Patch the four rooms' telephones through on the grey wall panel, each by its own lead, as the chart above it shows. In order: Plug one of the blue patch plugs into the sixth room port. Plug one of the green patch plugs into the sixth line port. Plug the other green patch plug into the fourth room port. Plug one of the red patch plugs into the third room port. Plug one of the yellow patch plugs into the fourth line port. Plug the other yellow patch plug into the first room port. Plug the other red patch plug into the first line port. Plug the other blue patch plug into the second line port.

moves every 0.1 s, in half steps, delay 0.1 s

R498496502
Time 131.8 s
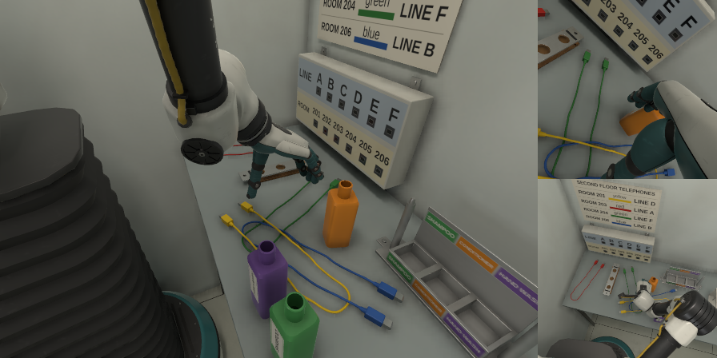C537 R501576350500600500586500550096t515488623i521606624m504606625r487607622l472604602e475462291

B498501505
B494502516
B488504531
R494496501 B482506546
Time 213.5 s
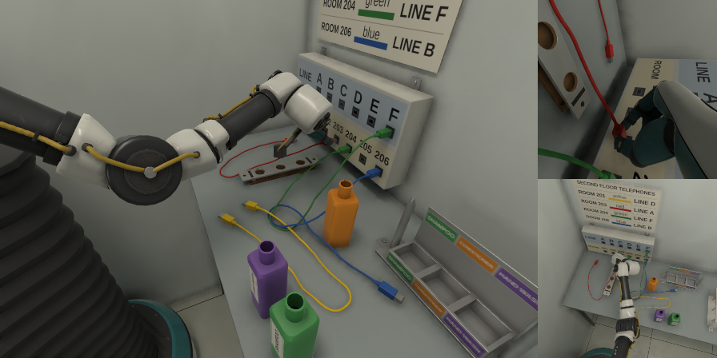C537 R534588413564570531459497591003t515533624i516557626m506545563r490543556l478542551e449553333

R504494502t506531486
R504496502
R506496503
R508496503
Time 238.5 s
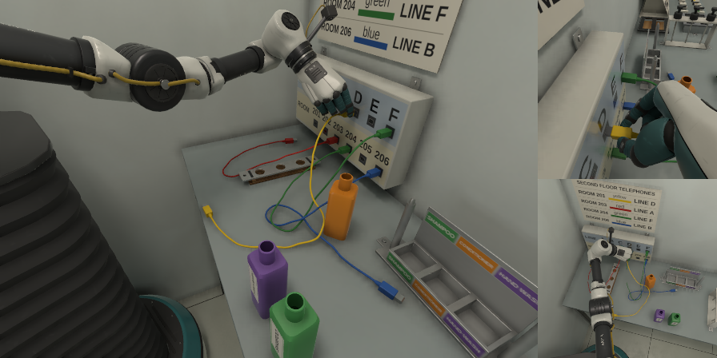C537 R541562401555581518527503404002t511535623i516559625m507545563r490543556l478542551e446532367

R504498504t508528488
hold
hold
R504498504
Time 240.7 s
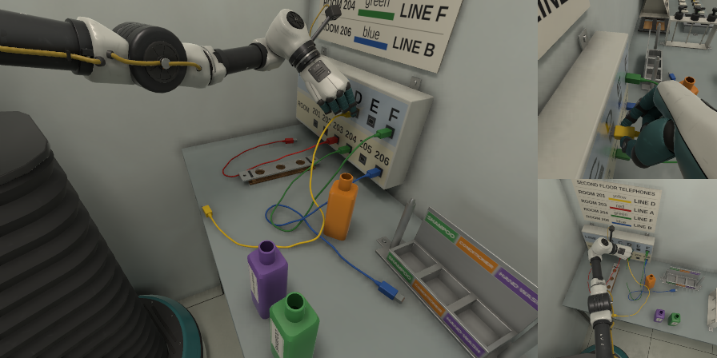C537 R543562401555582518527503404001t508537622i515560626m507545563r490543556l478542551e448525369

R513498507
R513498507
R515498509
hold
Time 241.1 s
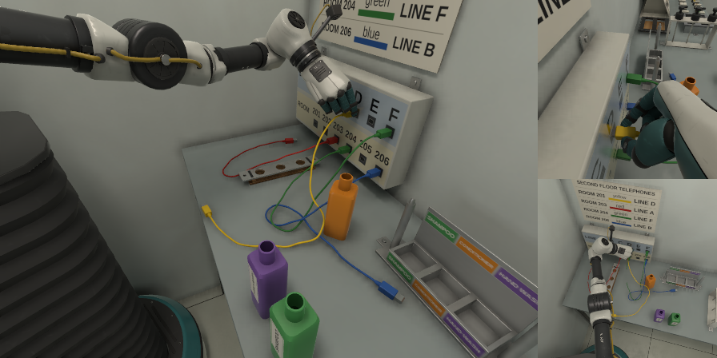C537 R544562402555582518527503404000t506537622i515560626m507545563r490543556l478542551e449523369

hold
hold
R498500502
R492498499t509519494i504476490
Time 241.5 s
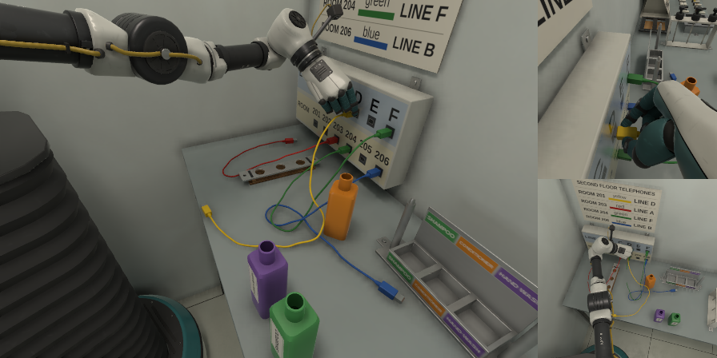C537 R544562401555582518527504404000t507537622i516560626m507545563r490543556l478542551e448524368

R494498498t502507498i501492497
Rt498499500i499501500
Rt497497499i495503499
Rt499496500i499504500
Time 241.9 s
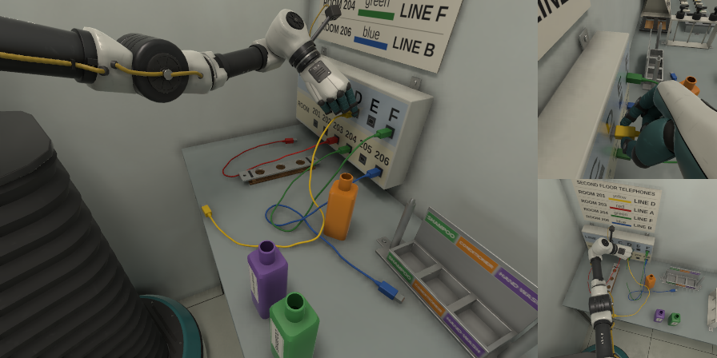C537 R543562401555581519527504404003t506536622i516562626m507545563r490543556l478542551e447528368

Ri499503500
R494496500t500498500
Rt504498501m500498503r500498504l501498503
Rt507497502m500497505r500499504l501497504
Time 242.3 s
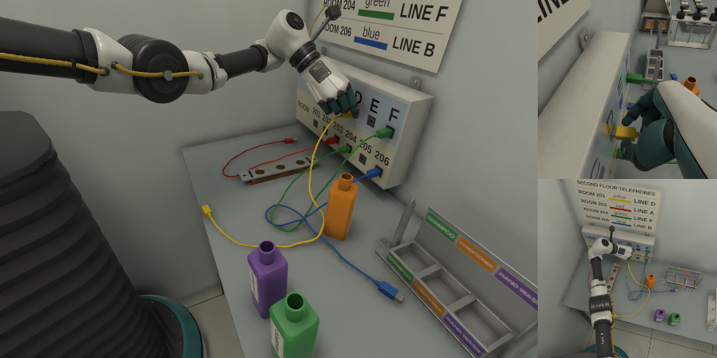C537 R543563402555581519528503404008t506532622i515565626m507544564r490542557l478542551e447529368

Rt507497502m500499507r500498507l500498504
Rt505498501l501498503
Rt503499501m500500504r500500504l501498503
Rm500500502r500500502l501499503
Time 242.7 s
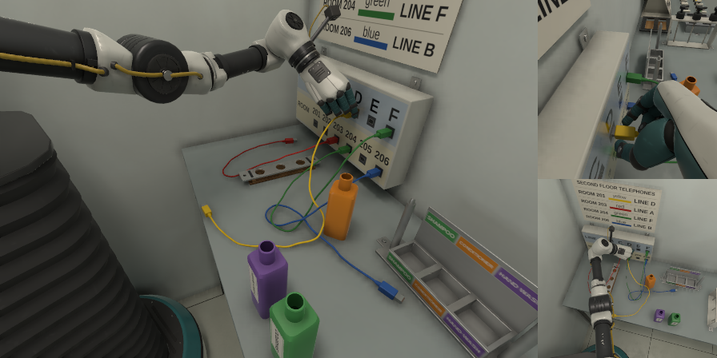C537 R543563402555581519528503404010t514529624i515566626m507543571r490541564l479538557e447529368

Rm499500502r500500502
R496496498500502500500m499500502r500500502
R494496498500506500500l500501501
R492496501500512500500m500501502r500500501
R492494501500516500500l500500501
